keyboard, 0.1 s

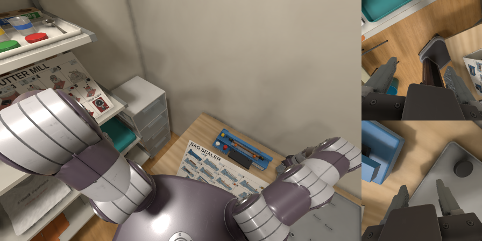R 629 822 248, 0 100 1, 100 0 5, 55. L -350 515 242, -1 100 0, 96 1 27, 94. Base. Camera 906, 0 80 60, 100 0 0

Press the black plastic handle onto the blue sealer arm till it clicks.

B 7 -23 0.0
